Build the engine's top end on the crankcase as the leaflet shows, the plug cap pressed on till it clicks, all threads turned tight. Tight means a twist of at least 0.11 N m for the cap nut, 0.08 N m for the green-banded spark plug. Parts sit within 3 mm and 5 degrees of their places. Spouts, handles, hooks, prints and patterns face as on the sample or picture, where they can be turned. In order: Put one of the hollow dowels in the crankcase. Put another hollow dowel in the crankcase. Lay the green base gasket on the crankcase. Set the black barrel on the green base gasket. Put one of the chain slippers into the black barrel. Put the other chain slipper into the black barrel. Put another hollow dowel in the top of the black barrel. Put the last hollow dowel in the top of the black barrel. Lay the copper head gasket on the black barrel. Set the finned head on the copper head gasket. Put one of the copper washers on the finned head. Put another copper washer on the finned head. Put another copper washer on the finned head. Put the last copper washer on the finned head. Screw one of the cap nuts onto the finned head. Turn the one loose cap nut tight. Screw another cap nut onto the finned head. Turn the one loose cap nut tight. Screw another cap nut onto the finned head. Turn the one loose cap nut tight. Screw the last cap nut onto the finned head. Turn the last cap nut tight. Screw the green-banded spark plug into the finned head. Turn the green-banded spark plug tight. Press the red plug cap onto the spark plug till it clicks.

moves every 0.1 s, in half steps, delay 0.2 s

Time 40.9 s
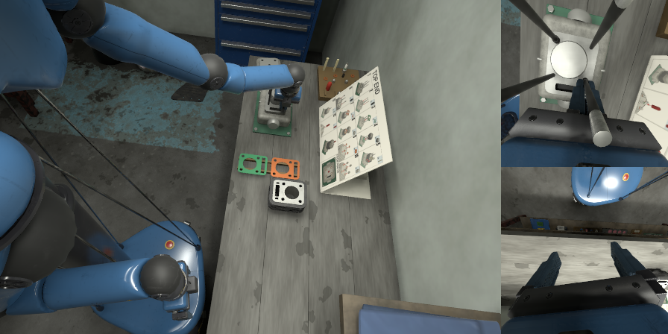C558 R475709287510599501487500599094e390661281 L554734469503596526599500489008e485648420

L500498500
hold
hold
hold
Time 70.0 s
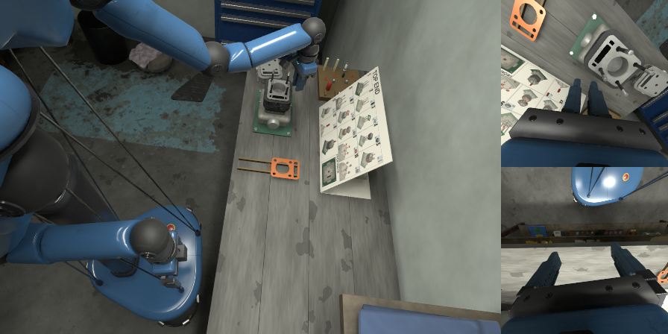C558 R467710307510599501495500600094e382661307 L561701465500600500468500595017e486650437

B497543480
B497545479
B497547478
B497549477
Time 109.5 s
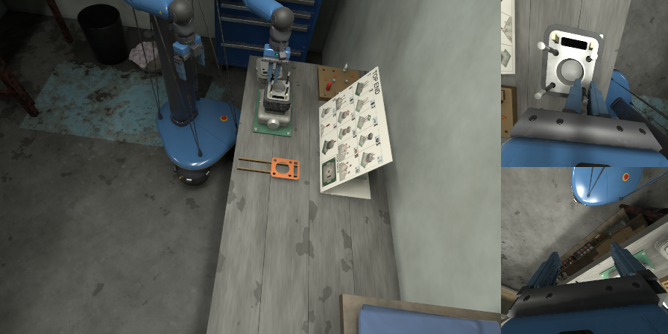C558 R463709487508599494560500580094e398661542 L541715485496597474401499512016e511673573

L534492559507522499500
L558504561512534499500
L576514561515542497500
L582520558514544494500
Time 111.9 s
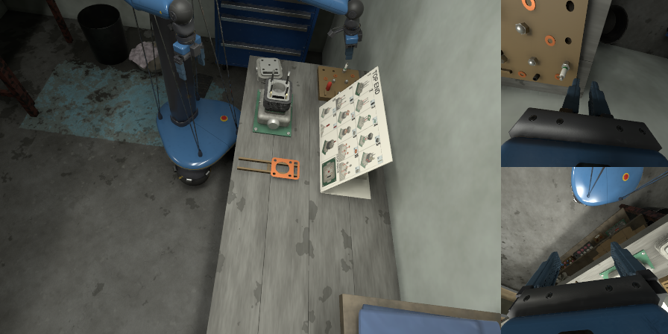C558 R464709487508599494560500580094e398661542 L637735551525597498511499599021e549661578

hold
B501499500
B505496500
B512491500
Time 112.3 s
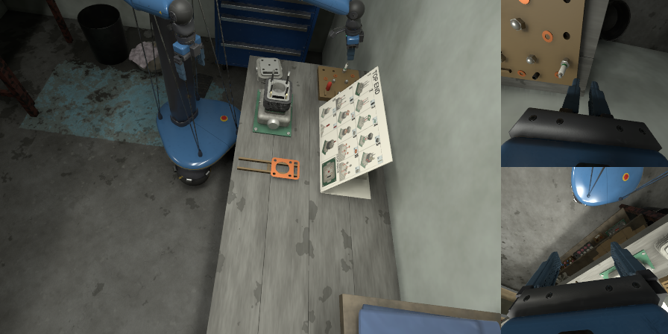C558 R463709487508599494560500580094e398661542 L638735551525597497512500599021e550660578

B521485500
B528479500
B531476500
B532475500
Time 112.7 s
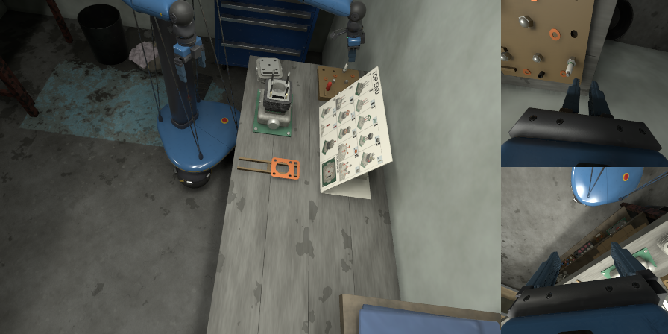C558 R465709482508599493560500580094e400660536 L640735546526597496512500599021e552661572

B530477500
B525481500
B517487500
L498498508498500499500 B509494500
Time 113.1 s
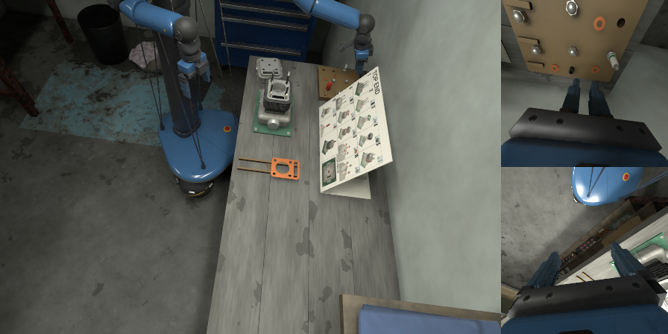C558 R470710463508600494560500580094e404661519 L645735527525597497512499599021e556660555

hold
hold
hold
hold
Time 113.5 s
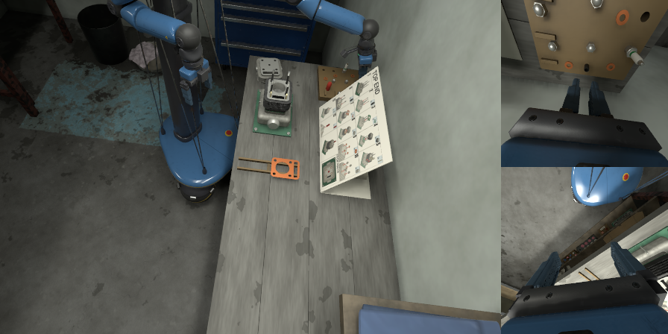C558 R472710457508600494560500580094e406661513 L647735521526597497512500599021e558661549

hold
hold
hold
hold
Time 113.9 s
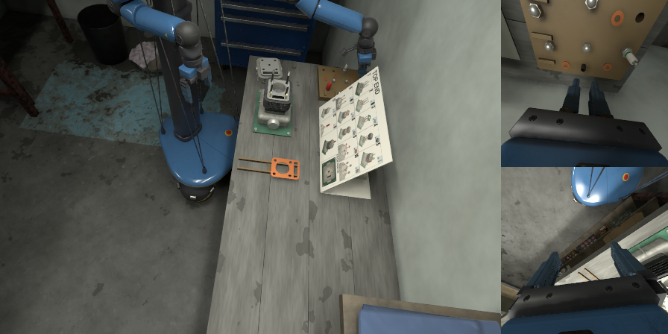C558 R471709459508599494560500580094e406661513 L646735522526597497512500599021e558661550

hold
L497508501
L497518496
L498518495
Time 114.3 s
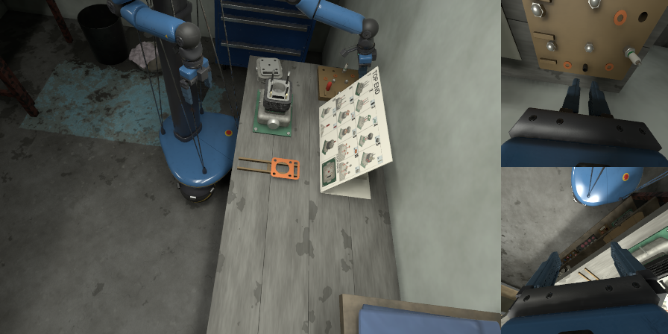C558 R472709458508599494560500580094e406661513 L647735522526597497512500599021e558661549

L498510495
L499506497
hold
hold
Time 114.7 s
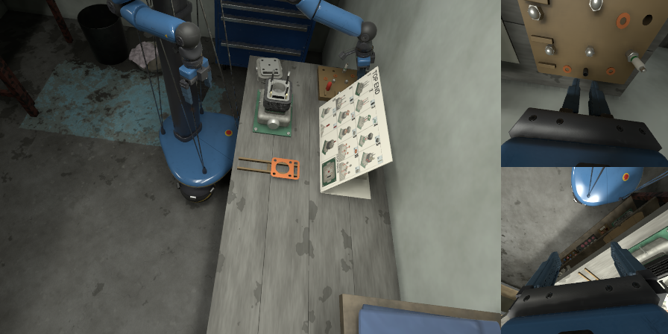C558 R472709458508599494560500580094e406661513 L646739521526597497512500599021e558660549

L499498502
L499502502
L499518502500502500500
L501530503
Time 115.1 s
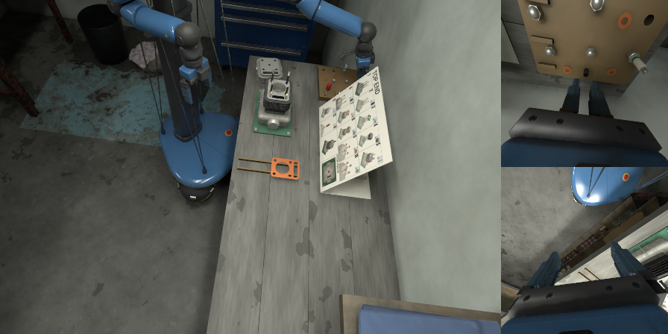C558 R471709458508599494560500580094e406661513 L646739521526597497512500599021e558660549

L502528501
L500520500
L500510500
hold
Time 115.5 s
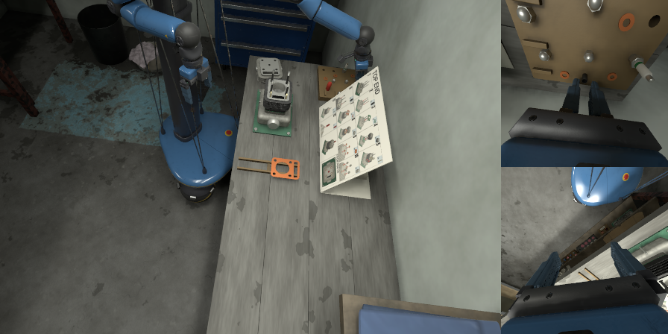C558 R472709458508599494560500580094e406661513 L646744522526597497513500599021e561659548

hold
L500498500500500500479
hold
L500500500
hold
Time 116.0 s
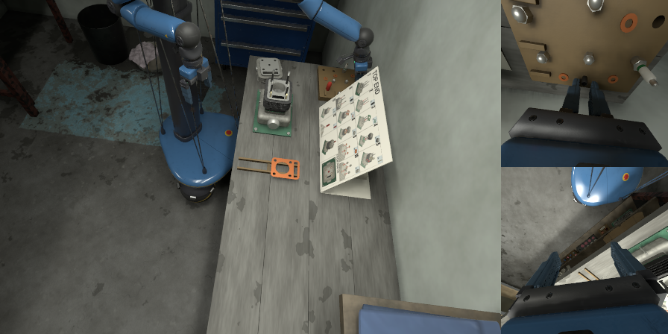C558 R471709458508599494560500580094e406661513 L646745522526597496513500599021e561658548

hold
hold
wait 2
L498470504500492500500
L498438508500482500500
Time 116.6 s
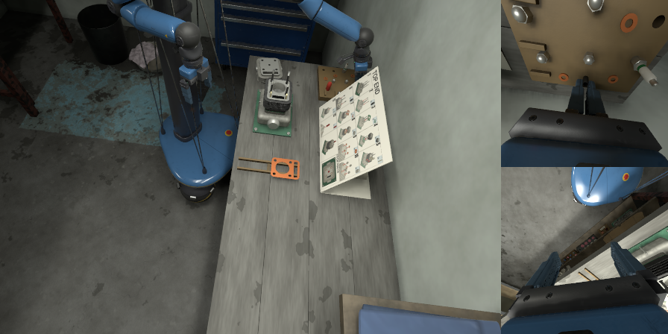C558 R472709458508599494560500580094e406661513 L646745522526597496513500599010e561658548

L495412513500468500500
L493398521500456500500
L492394523500452500500
L492396523501452503500
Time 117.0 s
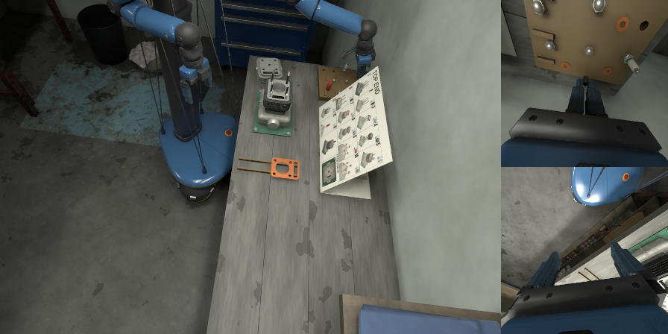C558 R472709458508599494560500580094e406661513 L646734523526596500500500600010e556662550

L494414520501460503500
L497436514500472500500
L498466508500484500500
hold
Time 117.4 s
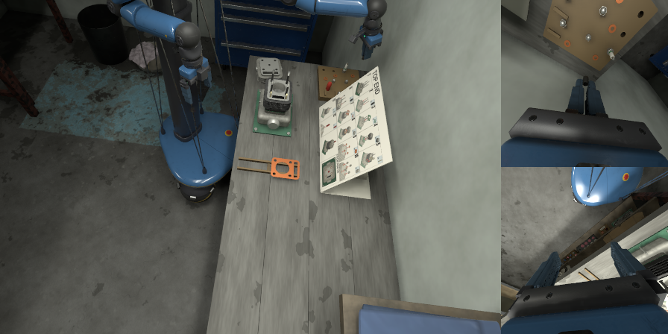C558 R471709458508599494560500580094e406661513 L644712528525597508467500594010e555663550

hold
hold
hold
B500497501
B501492503
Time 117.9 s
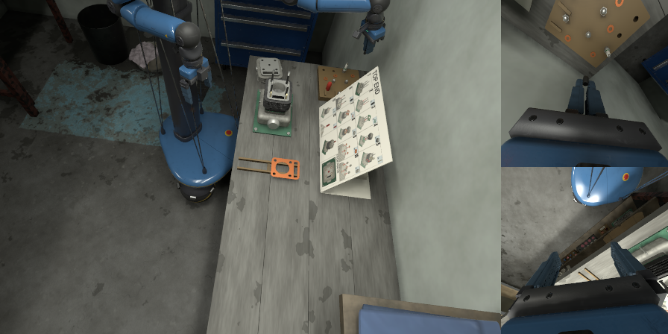C558 R472709458508599494560500580094e406661513 L644708529524597510460500592010e555662550

B501486506
B501481509
B501475511
B502470513
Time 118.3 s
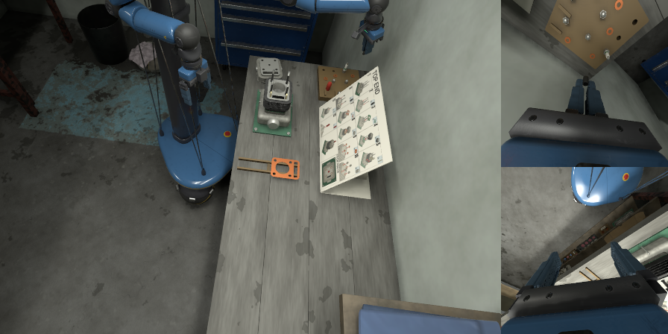C558 R471709455508599494559500580094e405661510 L642708528524597510459501591010e553662548

B502466515
B502462518
B503457520
B503453521
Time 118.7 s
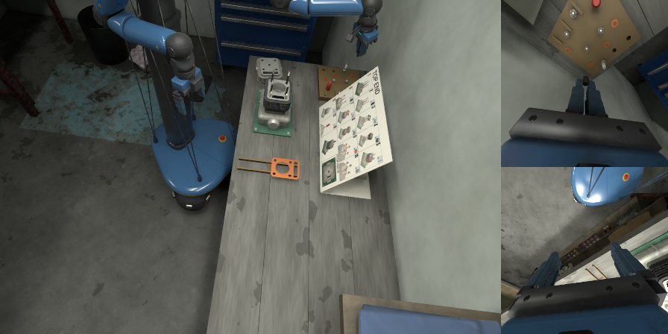C558 R466709444508599494556500583094e399661497 L634708524523597511455501589010e546662541

B503449522
B504446524
B504444526
B504441527
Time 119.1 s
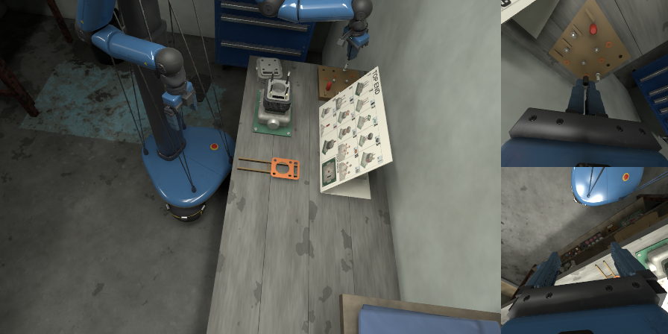C558 R461709426509599495550500586094e390661476 L623708518522597513449501586010e534662529

B504439527
B505438528
B505437528
B505437529
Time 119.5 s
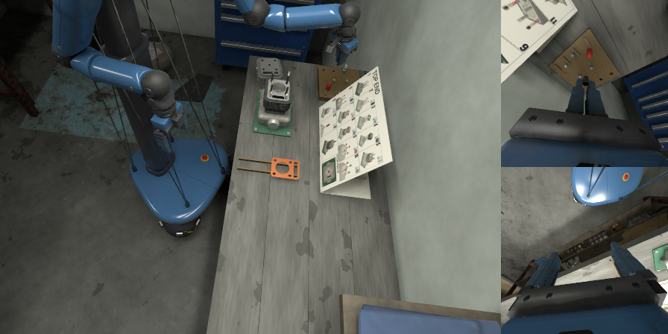C558 R455709404509599496543500590094e381661448 L610708509521597514442501582010e520662513

B505436529
B504437528
B504438528
B504440527
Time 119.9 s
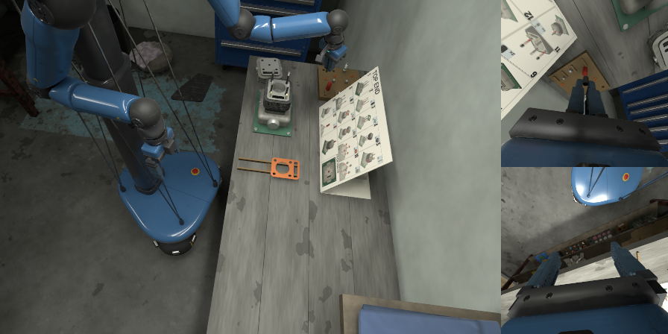C558 R452709380510599496535500594094e375661417 L596708498520597516435501576010e507662495

B505441526
B504443525
B504447525
B503450523
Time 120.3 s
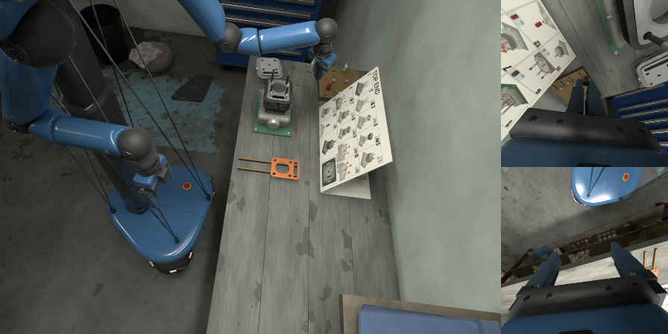C558 R451709357510599497527500596094e370661387 L585708486519597518429501571010e496662475

B503453521
B503457519
B503462517
B502467515
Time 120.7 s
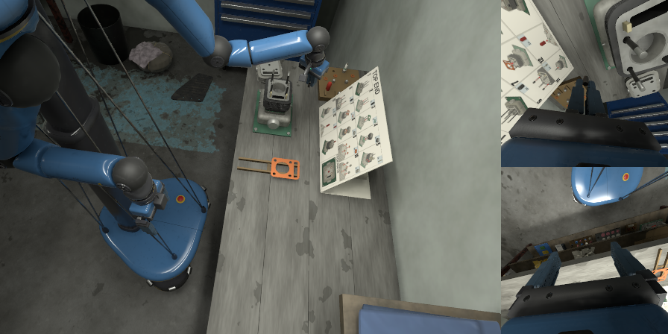C558 R451710338510599498520500598094e369661362 L576708476517597519424500566010e488662459

B501471513
B501476511
B501482509
B501487506
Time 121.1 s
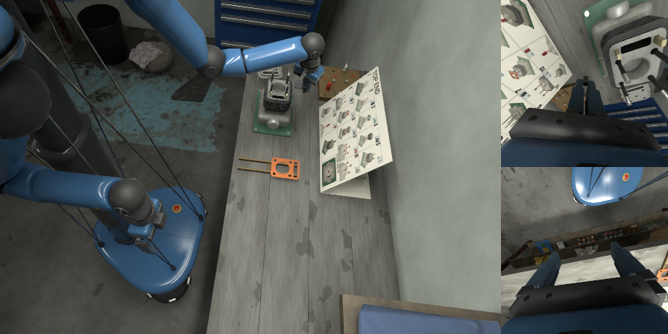C558 R452710326510599499516500599094e369661345 L571708469516597520422500562010e483662447

B500492503
hold
hold
L479480514
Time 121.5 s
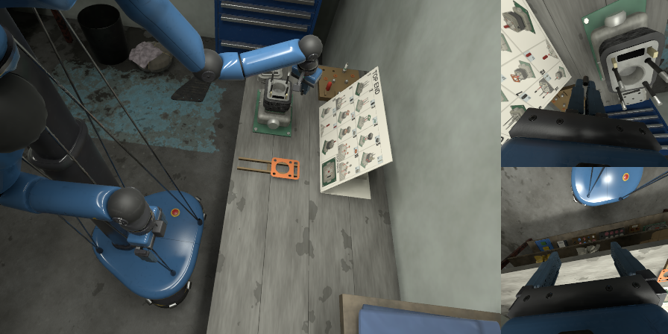C558 R453710321510599499514500599094e369661338 L569708467516597520421500561010e481662443

L459460521
L450454521500498500500
L454460518
L463474514500498500500
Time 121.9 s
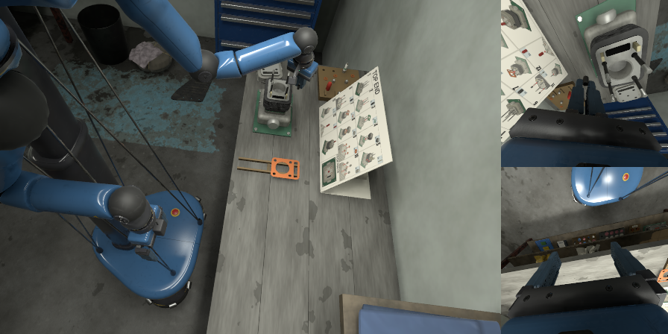C558 R453709322510599498514500599094e369661338 L564702471517597520421501561010e478664443

L475490509
L486498509501498503500
L492502507
hold
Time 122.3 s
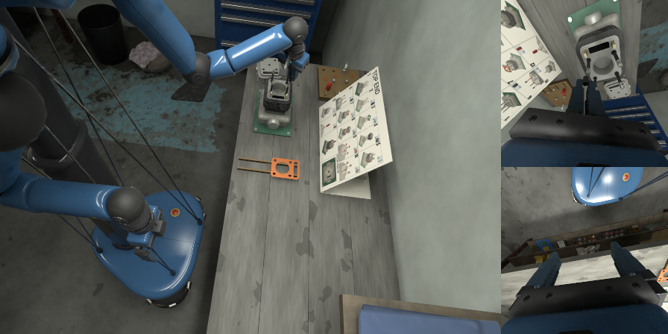C558 R453709322510599499514500599094e369661338 L556697473516597520420501560010e473667444

hold
hold
L499508497
L498520495
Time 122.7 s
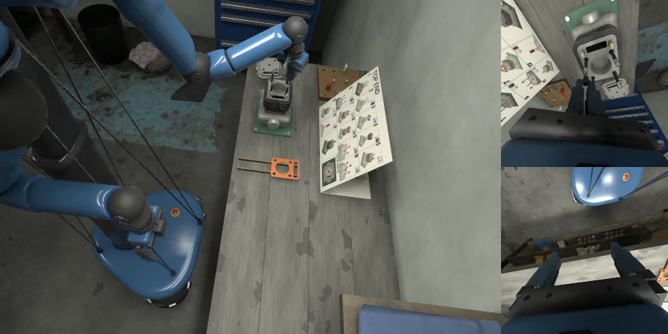C558 R453709322510599499514500599094e369661338 L555698474515597521420500559010e473667444

L500522496
L501516498
L500510500
hold
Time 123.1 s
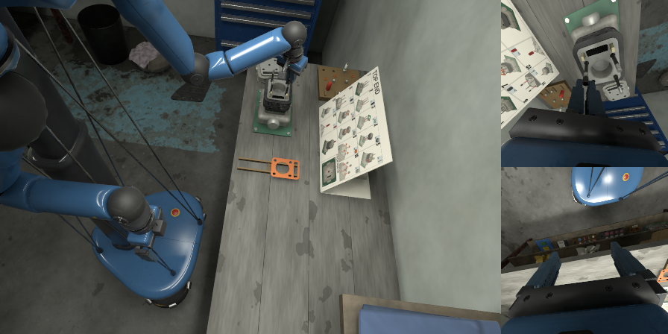C558 R453709322510599499514500599094e369661338 L555701473515597521420500559010e472667444

hold
hold
L500522500
L500542500
L498546499
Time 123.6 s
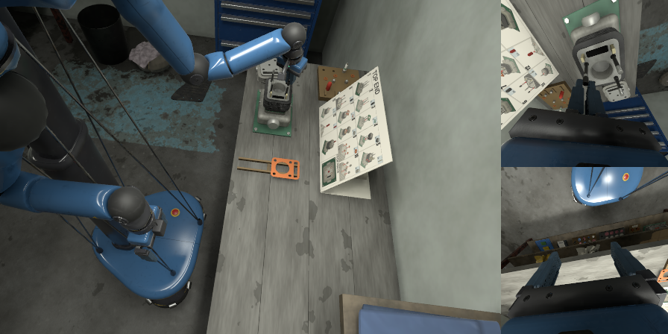C558 R453709322510599499514500599094e369661338 L555702473515597521420500559010e471667444

L500538500501502498500
L500532500
L500528500500500500500
L498526499
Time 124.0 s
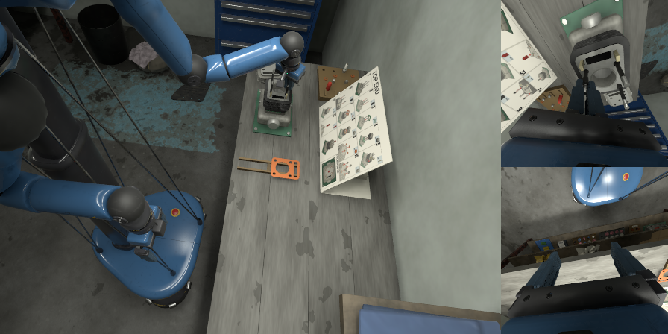C558 R453709322510599499514500599094e369661338 L555711473516596521420500560010e469668443

L498534499
L500538500
L500538500
hold
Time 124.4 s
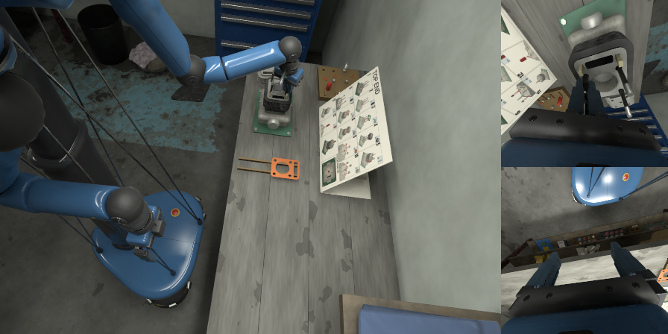C558 R452709322510599499514500599094e369660338 L555714473517596522420501560010e469669443

L498518499
hold
hold
L498510499499500502510
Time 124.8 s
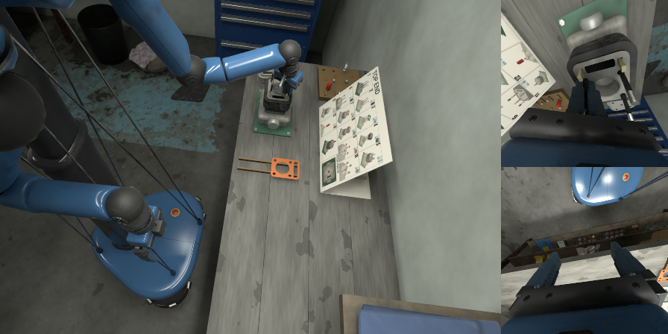C558 R452709322510599499514500599094e369660338 L556717473517596522420501560010e469669443

L498502499499500502504
L498484499
L498468499
L498466499500500500497
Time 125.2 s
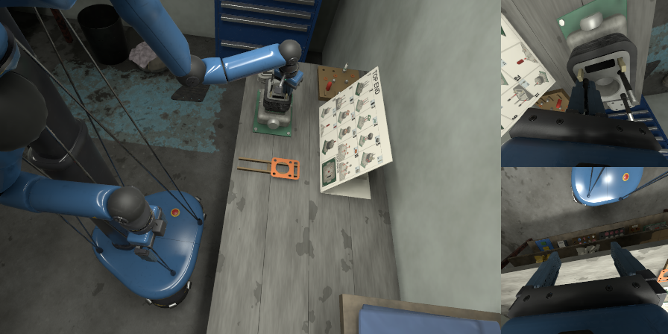C558 R453710322510599499514500599094e369661338 L556717473516596521420500560010e468669443

L496484498500500500494
hold
L497498496
L497506496
